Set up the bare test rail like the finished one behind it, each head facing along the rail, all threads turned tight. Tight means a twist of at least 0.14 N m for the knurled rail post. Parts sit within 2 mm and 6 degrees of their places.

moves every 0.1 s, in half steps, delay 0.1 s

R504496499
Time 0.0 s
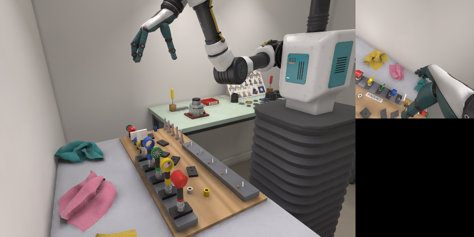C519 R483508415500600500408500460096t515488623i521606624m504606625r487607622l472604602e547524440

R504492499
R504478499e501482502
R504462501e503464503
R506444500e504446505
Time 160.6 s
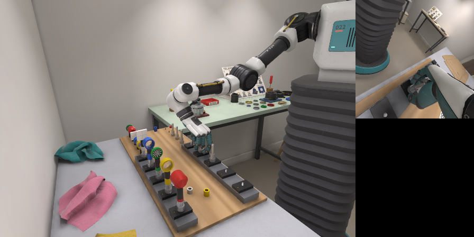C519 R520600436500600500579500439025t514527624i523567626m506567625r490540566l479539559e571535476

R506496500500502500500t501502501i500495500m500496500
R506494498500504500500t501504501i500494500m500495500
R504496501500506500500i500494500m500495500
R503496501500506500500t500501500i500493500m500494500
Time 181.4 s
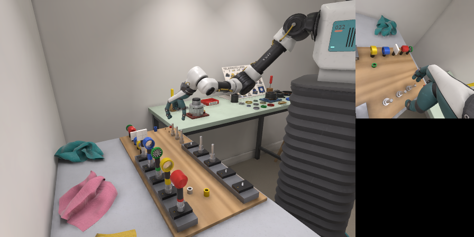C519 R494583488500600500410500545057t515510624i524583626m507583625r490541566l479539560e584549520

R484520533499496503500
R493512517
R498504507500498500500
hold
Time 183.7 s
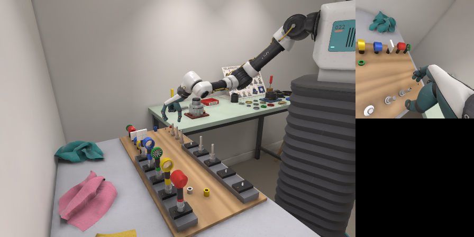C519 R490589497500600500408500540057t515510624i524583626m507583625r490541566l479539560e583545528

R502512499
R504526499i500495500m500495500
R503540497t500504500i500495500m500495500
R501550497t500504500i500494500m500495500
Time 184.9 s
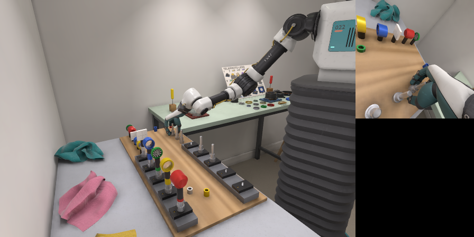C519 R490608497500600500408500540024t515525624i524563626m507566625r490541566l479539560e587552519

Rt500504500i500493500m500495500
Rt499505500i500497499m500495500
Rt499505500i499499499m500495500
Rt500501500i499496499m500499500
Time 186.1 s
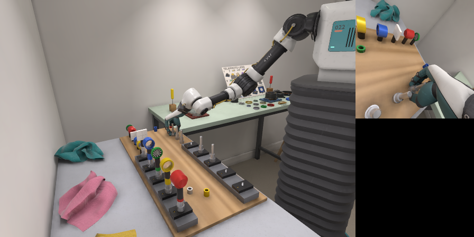C519 R490608497500600500408500540013t515530624i524558626m506560625r490541561l479540555e587552519

R504464499l500500498
R504442499r500501497l500501498
R505426496500492500500
R507418489500478500500
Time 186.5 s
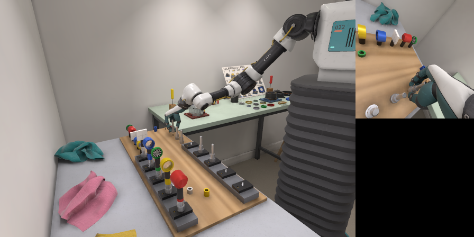C519 R490601497500600500408500540013t515530624i525557626m506560625r490541558l479540553e587550521

R512426479500458500500r499501498l500501499
R518446466500440500500
R525466455500422500500
R528480446500406500500
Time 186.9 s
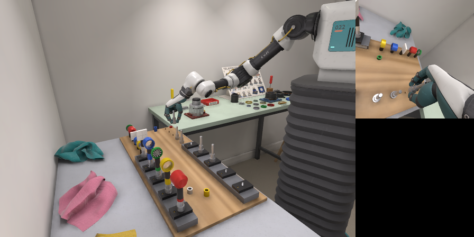C519 R492589492500600500400500509013t515530624i525557626m506560625r490542556l478541551e585543533

R529490445500400500500
R528494446498402501500
R526494448498408501500
R525494451498412501500
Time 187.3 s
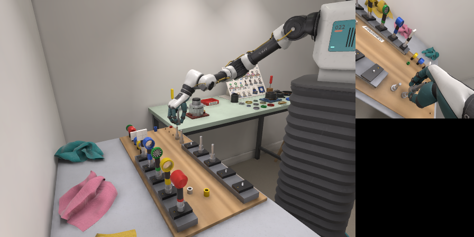C519 R497587483500600501412500453013t515530624i525557626m506560625r490542556l478541551e583534543

R523496452499414498500
R523498452499412498500
R524496449499410498500
R528496446498406501500
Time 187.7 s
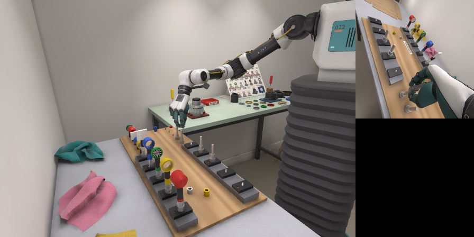C519 R502587474500600501454501411013t515530624i525557626m506560625r490542556l478541551e579533538

R529498443498402501500
R531502443500398500500
R529512445500402500500
R526524453500416500500
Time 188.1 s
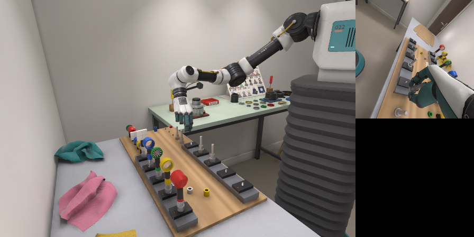C519 R508588461500600499528499404013t515530624i525557626m506560625r490542556l478541551e572538518

R520528466500438500500
R515522478501456502500
R511514490503474501500
R508506497503488501500
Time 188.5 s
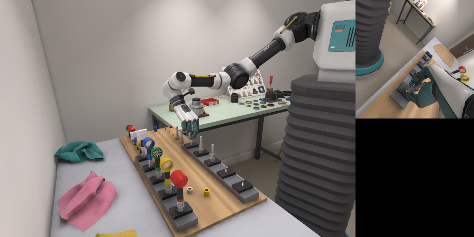C519 R511593455500600499563499423013t515530624i525557626m506560625r490542556l478541551e568537495

R504500499500494500500t502514496m500494498r500501500
hold
R504496499
hold
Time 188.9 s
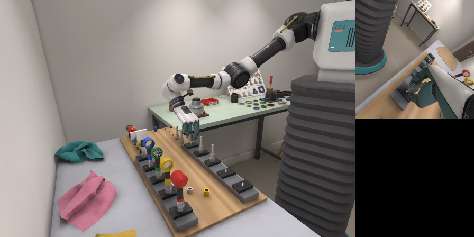C519 R511594454501600499567499425013t515530624i525557626m506560625r490543556l478541551e567535491

hold
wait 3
R505494502
hold
hold
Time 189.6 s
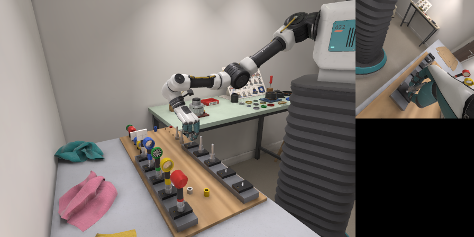C519 R511594454500600499566499425013t515530624i525557626m506560625r490543556l478541551e567536492

R504496501
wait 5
R504498501
R504502501
R506506500t503514496
R506508500
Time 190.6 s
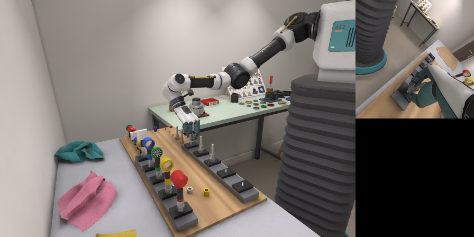C519 R511595455500600499566499425013t515530624i525557626m506560625r490543556l478541551e568536492

R506508500
R504506501
R503504501
R503502501
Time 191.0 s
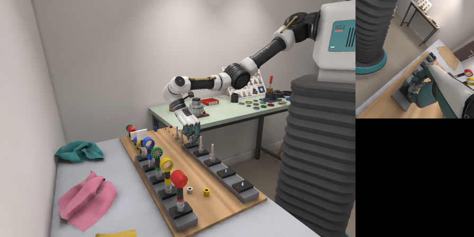C519 R512597455501600499566499425013t516530624i525557626m506560625r490543556l478541551e568536491

R504502501
R504504501
R504504501
R504502501
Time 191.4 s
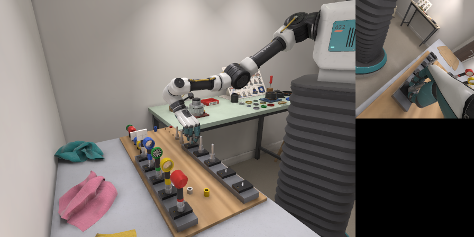C519 R512599455501600499567499425013t516530624i525557626m506559625r490543556l478541551e568536491

R504498501
hold
hold
R504498501501516502500
R502498499501534502500
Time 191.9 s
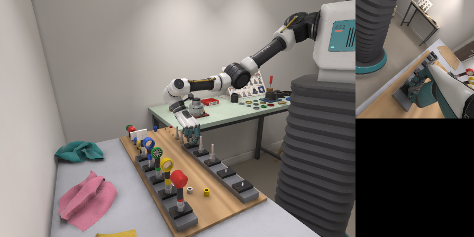C519 R512599455500600499566499425013t516530624i525557626m506559625r490543556l478541551e567535490

R503498501500560500500
R502498499500580500500
R502498499500592500500
R502498499500596500500
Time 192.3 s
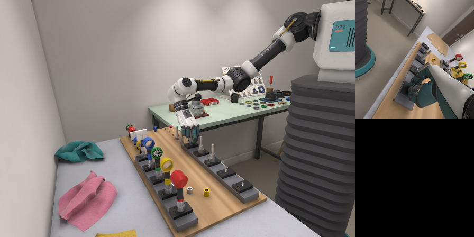C519 R512599454500600500536500407013t515530624i525557626m506560625r490543556l478541551e573543504

R502498499498598501500
R502498499498598501500
R502498499499596503500
R502498499501594502500
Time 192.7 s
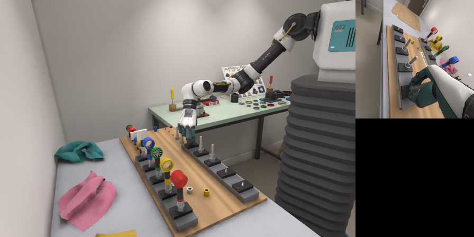C519 R511599454500600500471500404013t515530624i525557626m506560625r490543556l478541551e584549519

R502498499500598500500
R502498499500604500500
R502498499501610502500
R502498499503614501500
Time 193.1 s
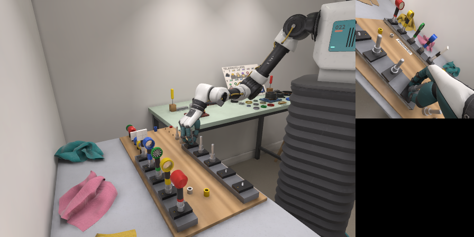C519 R511599454500600499418500443013t515530624i525557626m506560625r490543556l478541551e595557516

R501498502502618499500
R501498502502618499500
R503498501503618501500
R503498501503618501500
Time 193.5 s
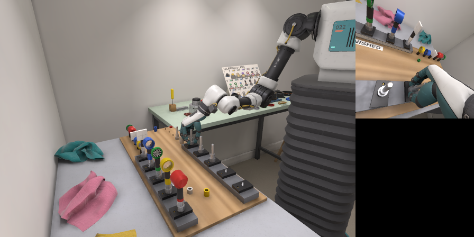C519 R511599455500600499402501517013t516530624i525557626m506560625r490543556l478541551e601563496

R503498501500616500500
R503498501500616500500
R503498501502616499500
R505498502502608499500
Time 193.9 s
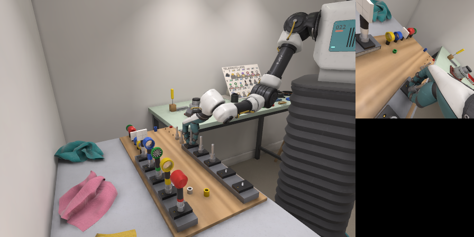C519 R511600455500600499444500583013t516530624i525557626m506560625r490543556l478541551e594556476

R505498502500588500500
R505496502500562500500
R504496501500532500500
hold
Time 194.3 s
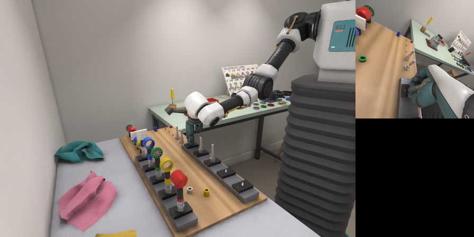C519 R511600455500600500499500600013t515530624i525557626m506560625r490543556l478541551e582542464

hold
R504496501500482500500t501511497i498492497
R506496498500460500500t500505499i499497499m500498499
R506496498500428500500t500499500i500501500m500501500
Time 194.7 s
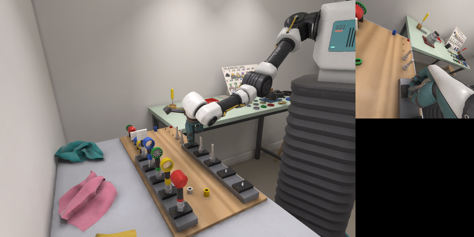C519 R511599455500600501507499600013t516530624i525557626m506560625r490543556l478541551e582542464

R504496499500402500500t499497500i500502500m500503500
R504496499500388500500t499495500i500504500m500505500
R504496499500384500500t499494500i500511499m500507500r500499502l500499502
R502496499498384501500t499498500i499511499r500498506l500498505
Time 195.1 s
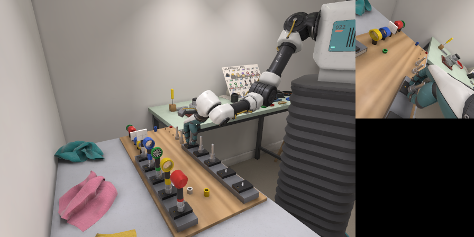C519 R511599455500600500447500585019t516527624i525561626m506563625r490543556l478541551e594555475

R501496502499384503500t499501500i499507499m500503500r500499505
R500496500499384503500i499500500r500499503
R502496499500386500500r500500502l501500502
R502496499500384500500t500501500r500500502
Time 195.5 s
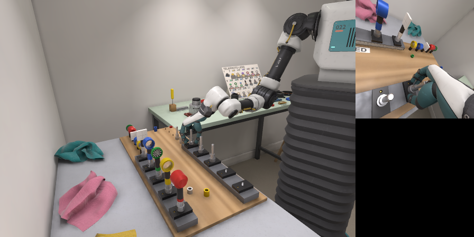C519 R511599455500600500402500522028t515525624i524570625m506568625r490541562l478539556e601563495

R502496499498384501500i500499500r500500502l501500502
R502496499498390501500r500500502
R501494497498396501500r500500502l500500502
R501494497497400499500
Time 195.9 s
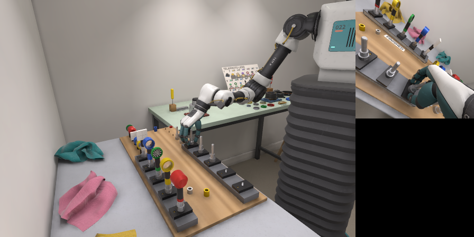C519 R511600455500600501415500447026t515526624i524568626m506568625r490541564l479539558e596558515

R499494498497404499500
R500496500499408498500r500499501
R500496500499406498500
R500496500499404498500
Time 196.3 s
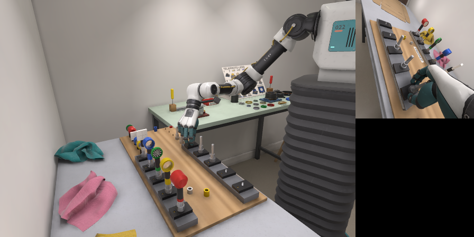C519 R511600455499600500466500406026t515526624i524568626m506568625r490541565l478539559e585550520

R500494500500404500500
R502494499500404500500
R503494497500410500500
R504496499499422498500
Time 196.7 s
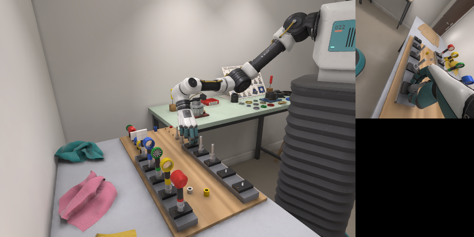C519 R511600455500600500523500403026t515526624i524568626m506568625r490540566l478539559e574543506

R506496498499444498500
R506494500500470500500
hold
hold
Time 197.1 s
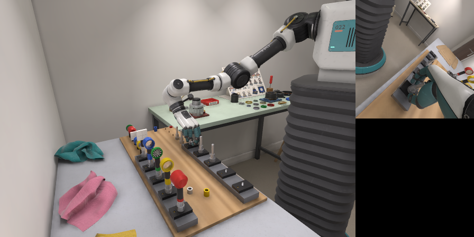C519 R511599454501600499566499425026t515526624i524568626m506568625r490540566l478539559e567535489

hold
R503496501502504499500t500504500i500494500m500495500
hold
R504496499500506500500t500504500i500494500m500494500
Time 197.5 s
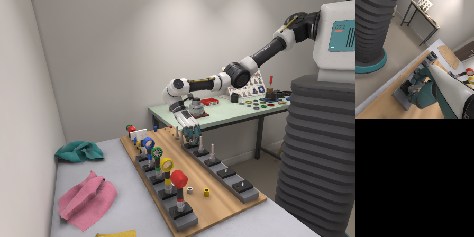C519 R511599455500600499566499425025t515527624i524567626m506567626r490540566l478539559e567535489

Rt500504500i500494500m500494500
R505496502501508502500t500499500i500494500m500494500
R504494501501512502500i499498500m500494500
R503496501500522500500t501506498i499497498m500498498
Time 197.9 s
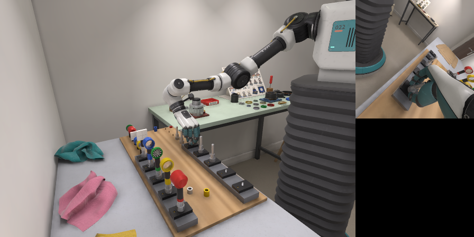C519 R511599454500600500563499423016t515529625i525560626m507560626r490540566l478539559e568536491

R501496504500536500500t501513497i499495498m499496497r500500497l501500498
R501498504500562500500t502518495i499493497m499495496
R503496501501582502500t502515496m499493497r500500497l501500497
R504496501498592501500i498491497r500500497l501500497
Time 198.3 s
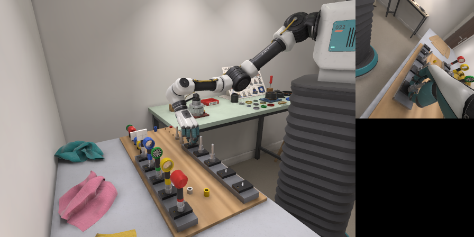C519 R511600455500600500542500409014t514531624i525560626m506560625r490540564l479539558e572541501

R504496499498596501500r500500497
R504496499498596501500r500500497l500500498
R502496499501596502500r500500497l500500498
R502496499501594502500
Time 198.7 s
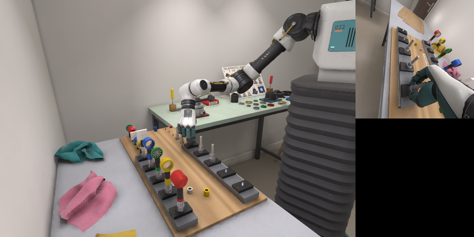C519 R511599455500600500480500402014t514531624i524560626m506560625r490540561l479539555e582548519

R502496499500594500500r500501497l500501498
R502496499498598501500
R502496499501604502500
R502496499503612501500r500501499l500501499
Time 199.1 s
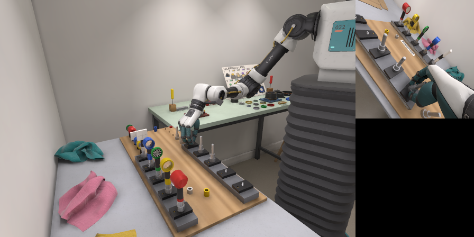C519 R511599455501600499425500434014t514531624i524560626m506560625r490540558l479540553e593556518

R502496499503618501500
R502496499503626501500
R502496499503628501500r499501499l500501499
R502496499502628499500
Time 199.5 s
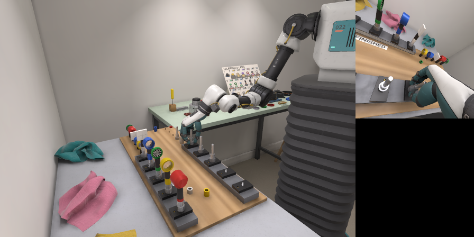C519 R511599455500600499400500497014t514531624i524560626m506560625r490541557l478541552e601563499

R502496499502628499500
R502496499502626499500
R502496499502624499500
R503496501502608499500
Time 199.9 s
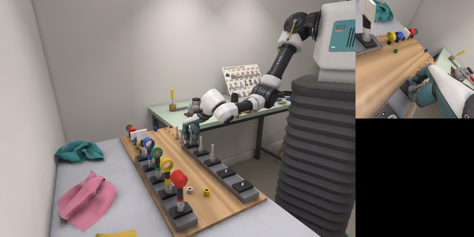C519 R511600455500600499442501582014t514531624i524559625m506560625r490542556l478542551e595557477

R504494501502588499500
R504494501502558499500
R504494501501528497500
hold
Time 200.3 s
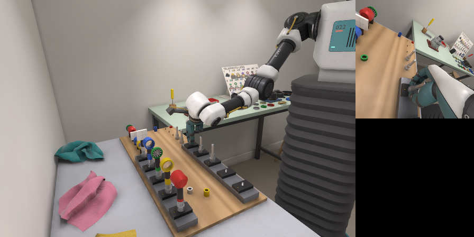C519 R511600455499600500500500600013t514531624i524559625m506560625r490542556l478542551e583544465

hold
hold
R503496501500482500500t502507499i499496499m500497499
R503496501498460501500t499500500i500499500m500500501
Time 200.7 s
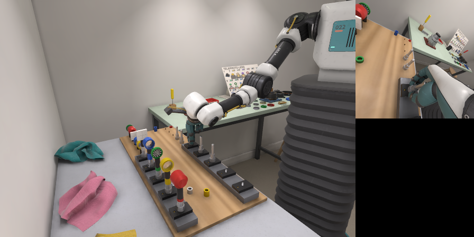C519 R511600455501600501503499600014t514531624i524559625m506559625r490542556l478542551e582542464

R502496499498428501500t500498500i500502500m500502500
R502496499500404500500t500496500i500504500m500505500
R502498499501390502500t500495499i500508499m500508499r500499502l500499501
R502498499501388502500t500496500r500499506l501498505
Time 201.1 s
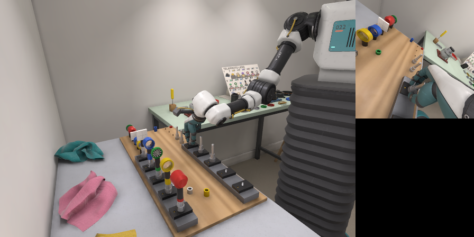C519 R511599455501600500461500592018t514528624i524562626m506562626r490542556l478542551e591553472

R503496501501388502500t501500500i499504500m501503500r500500505l500499503
R503496501500384500500r500499503l501498505
R504496499500386500500r500500502l501499504
R502496499500386500500r500500502
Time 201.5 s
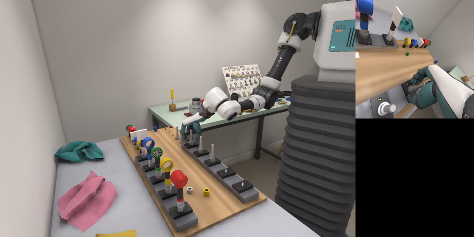C519 R511599455500600500407500538027t515526624i524568625m506568625r490541561l478540555e601562490

R502498499498388501500r500500502
R502498499497386499500r500500502l500500502
R502498499497390499500r500500502
R502496499499398498500r500500502
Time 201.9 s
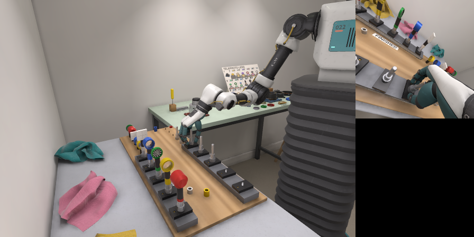C519 R511599455499600501404500471026t515526624i523568626m507567625r490541563l479539558e598560511

R502496499499402498500
R501496497497404499500
R499496498497404499500
R500496500499406498500
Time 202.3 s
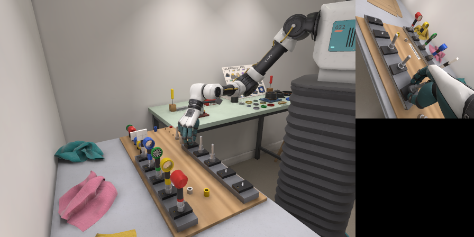C519 R511600455499600501454500411026t515526624i523568626m507567625r490541565l478539560e588551521

R500496500499406498500
R500496500500404500500
R501496497500402500500
R503494497500410500500
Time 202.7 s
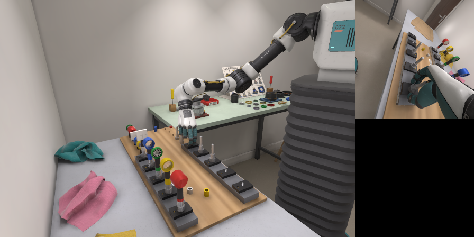C519 R511600455500600500509500400026t515526624i523568626m507567625r490541565l478539560e576545510

R506494498499424498500
R506494500501448497500
R506494500502474499500
hold
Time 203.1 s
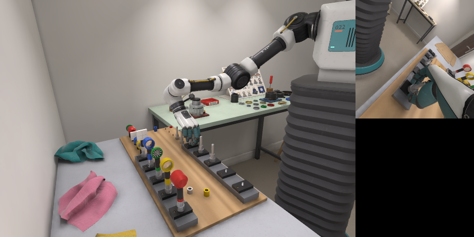C519 R511600454501600499564499423026t515526624i523568626m507567625r490541565l478539560e567535490

hold
hold
R504496501500504500500t500505500i500495500m500495500
R504496501
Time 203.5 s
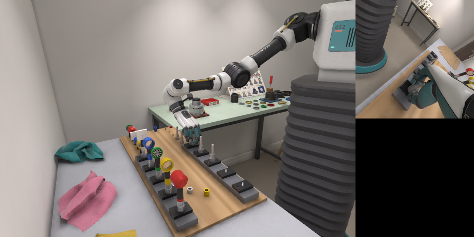C519 R511599455500600500567500426026t515526624i523568626m507567625r490541565l478539560e567534489

R505496502500506500500i500494500m500494500
R504496501500506500500t500499500i500494500m500494500
R504496501500508500500i500494500m500494500
R503496501501510502500t500502499i500499499m500499499
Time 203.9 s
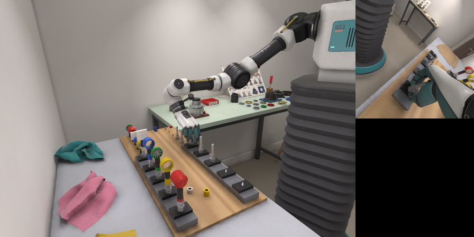C519 R511599455501600500564499423017t515529625i524562626m507562626r490541565l478539560e567536491

R501496504501522502500t501509498i500498499m499498498l500500499
R501498504501536502500t501514496i499496498m499496497r500500497l501500497
R503498501500560500500t502516496i499493498m499493497
R503496501500582500500t502513496i498492497r500500497
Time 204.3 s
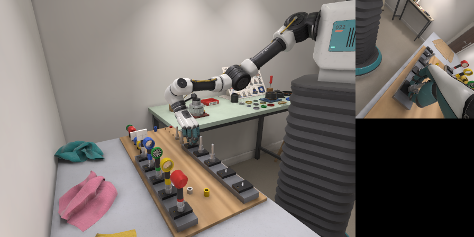C519 R511600455500600500552500415015t514531624i524561626m506561625r490541565l478539559e570539497

R504496501498594501500m500493497r500500497l501500497
R504496499498596501500
R504496499498594501500r500500497
R502496499498576501500r500501497l500500498
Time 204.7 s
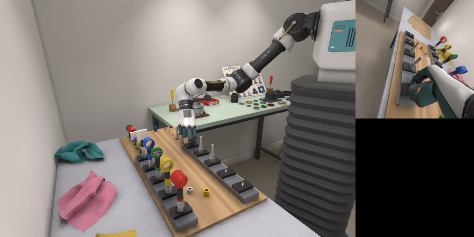C519 R511600455500600500495500400014t514532624i524561625m506561625r490540561l479539555e580547516

R502494499499554503500
R502494499501538502500t503512497r500501497l500500498
R501496497501532502500
R502496499500532500500
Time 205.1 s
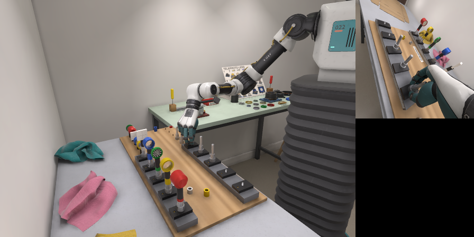C519 R511600455500600499455500411014t514532624i524561625m506561625r490541558l479539553e587551521

R502496499500532500500r500501499l500501499
R502496499500530500500
R502496499501530502500
R502496499501548502500r499501499l500501499
